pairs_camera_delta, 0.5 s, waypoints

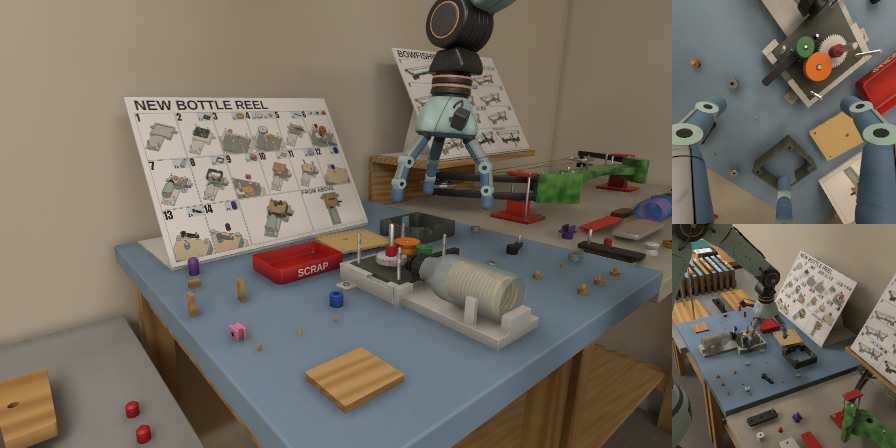R 162 -48 681, -8 97 22, -84 -18 51, 138, tips 0 -77 146, 66 38 147, -66 39 146. Base. Camera 243, -1 -97 -26

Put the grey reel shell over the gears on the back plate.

position x=-5 y=-21 z=+92 rotation rx=+4.4 ry=-46.9 rz=-14.8 grip=+1 thumb thumb_x=+0 thumb_y=+0 thumb_z=+0 index index_x=+0 index_y=+0 index_z=+0 middle middle_x=+0 middle_y=+0 middle_z=+0 | base forward=+0 left=+0 turn_left=+0.0
